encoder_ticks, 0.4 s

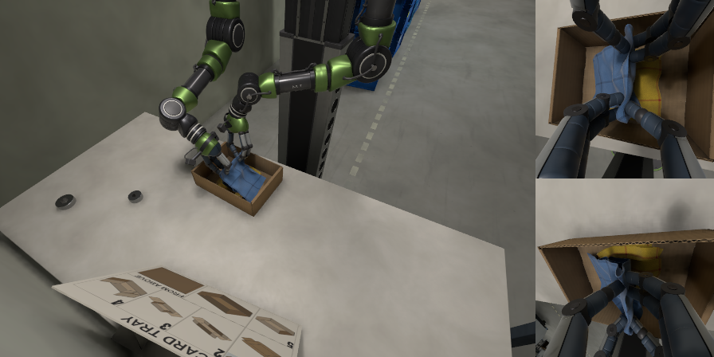R joints -9 2 75 59 -82 89, 422 -32 90, -14 29 -95, 1 -95 -30, 0, tips 0 -8 143, 12 8 145, -12 8 145. L joints -54 -10 93 0 -54 135, 339 -32 90, 35 28 -89, 1 -95 -30, 0, tips 0 8 144, 12 -9 146, -12 -9 146. Torso joints 824. Base. Camera 798 411 693, -54 -38 -76, -56 83 -2
1950,2071,2904,2714,1112,3056,0,0,-8,143,12,8,145,-12,8,145,1428,1931,3107,2052,1436,3580,0,0,8,144,12,-9,146,-12,-9,146,824,0,0,2048

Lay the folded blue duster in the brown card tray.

1999,2078,2856,2703,1094,2997,0,0,1,139,12,3,143,-12,2,143,1398,1981,3020,2042,1477,3616,0,0,6,143,12,-7,145,-12,-7,144,824,0,0,2048
